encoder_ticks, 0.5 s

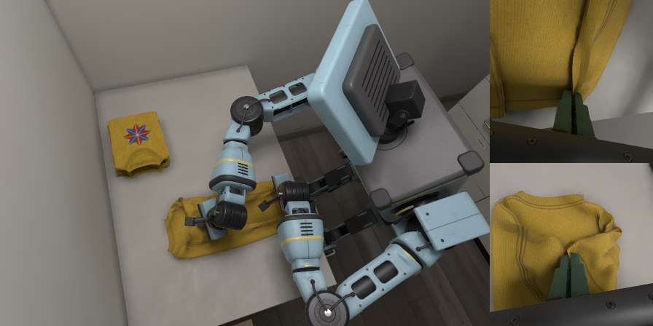R joints 114 0 -89 70 56 -97 60, 613 -8 43, 35 -30 -89, 8 -93 35, 2. L joints 111 21 -94 125 76 -64 105, 333 -46 30, -7 -42 -91, 4 -91 42, 3. Torso joints 338. Base. Camera 646 291 1053, -21 -40 -89, -95 30 8
3340,2050,1033,2843,2685,941,2732,2,3315,2292,978,3465,2909,1320,3247,3,338,0,0,2048

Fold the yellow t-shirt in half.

3335,2075,1068,2874,2720,1009,2714,0,3316,2292,979,3466,2910,1319,3247,0,337,0,0,2048
